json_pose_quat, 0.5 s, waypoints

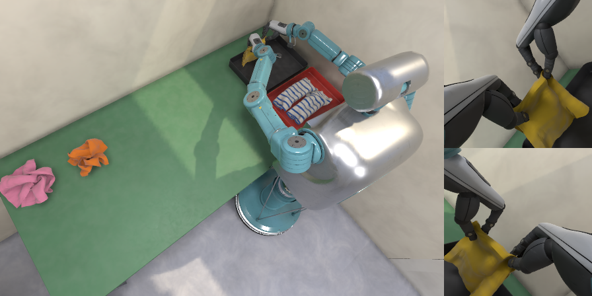R 712 -165 983, 34 23 -91, 84 36 41, 0, tips 15 35 125, 21 50 126, 4 51 126. L 695 -73 963, 42 -14 -90, -89 15 -43, 1, tips 15 -31 124, 20 -46 124, 5 -47 126. Base. Camera -41 664 1939, 28 -30 -91, -49 -86 13
{"right": {"position": [0.712, -0.165, 0.983], "rotation": [0.083, 0.531, 0.820, 0.197], "gripper": 0.000, "thumb": [0.015, 0.035, 0.125], "index": [0.021, 0.050, 0.126], "middle": [0.004, 0.051, 0.126]}, "left": {"position": [0.695, -0.073, 0.963], "rotation": [0.118, -0.624, 0.748, -0.192], "gripper": 0.001, "thumb": [0.015, -0.031, 0.124], "index": [0.020, -0.046, 0.124], "middle": [0.005, -0.047, 0.126]}, "base": [0.000, 0.000, 0.000]}

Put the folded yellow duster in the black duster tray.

{"right": {"position": [0.638, -0.189, 0.874], "rotation": [0.067, 0.567, 0.802, 0.173], "thumb": [0.016, 0.051, 0.120], "index": [0.020, 0.039, 0.121], "middle": [0.004, 0.045, 0.123]}, "left": {"position": [0.629, -0.094, 0.863], "rotation": [0.084, -0.599, 0.777, -0.177], "gripper": 0.000, "thumb": [0.017, -0.048, 0.120], "index": [0.020, -0.036, 0.120], "middle": [0.005, -0.042, 0.123]}}
